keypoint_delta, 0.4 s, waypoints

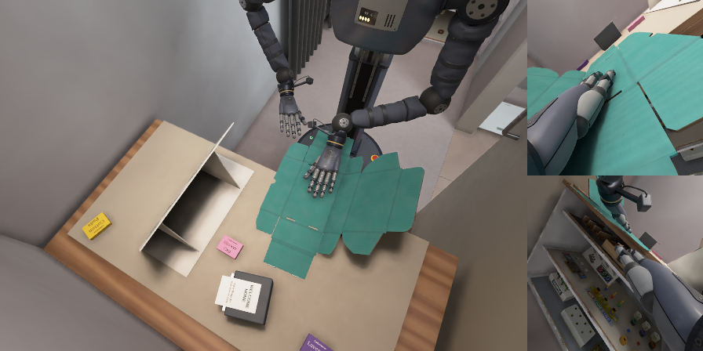R 59 1037 760, 4 88 -47, 8 -47 -88, 29, tips 55 104 74, 27 144 96, 5 153 102, -18 145 97, -40 123 85. L 139 1003 496, -15 93 -35, 37 38 85, 33, tips 55 -104 74, 27 -147 93, 4 -157 97, -18 -148 94, -40 -124 84. Base. Camera 1782, -6 89 46, 100 7 0

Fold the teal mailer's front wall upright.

R498501497501498497500502505t500500500i500499500m500499501r500500500l500499500 L501511494500497502511514527t501501500i500508510m500511513r500507508l500503503 B500500500
